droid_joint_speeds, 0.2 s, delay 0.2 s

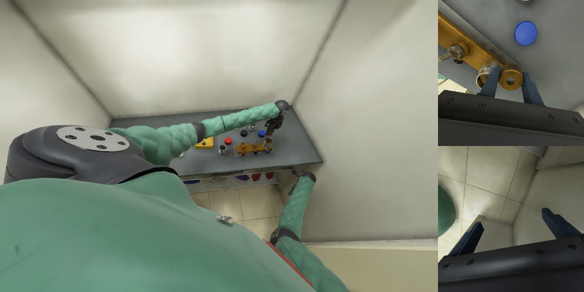R joints 17 -8 14 57 -12 -72 -80, 732 -233 577, 0 0 -100, 95 -30 0, 110. L joints 41 21 -50 80 43 -95 108, 837 109 913, -1 0 -100, 93 -37 -1, 39. Torso joints 930. Base. Head 34 55. Camera 125 41 1677, 46 32 -83, 56 -83 0

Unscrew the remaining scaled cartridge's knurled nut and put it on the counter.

[0.00, 0.00, 0.00, 0.01, 0.00, 0.00, 0.00, 0.00, 0.16, -0.27, -0.12, -0.72, 0.06, 0.37, -0.88, 1.00, 0.000, 0.000, 0.000, 0.00, 0.00, 0.00]
